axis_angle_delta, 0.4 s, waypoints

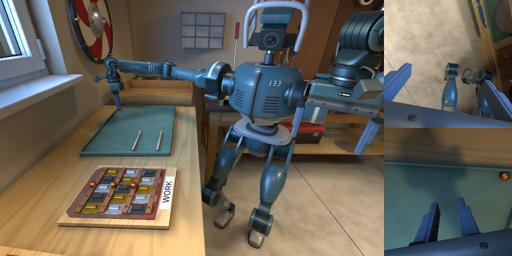R 298 -679 92, 0 0 -100, -60 -80 -1, 27. L 415 243 250, 0 0 -100, 0 -100 0, 110. Base. Camera 874 202 455, -74 -50 -46, -57 82 2

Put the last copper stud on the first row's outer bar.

right position: -5.4 -8.4 -1.8; rotation: -0.03 0.01 -1.00 12.1
left position: 0.0 0.0 0.0
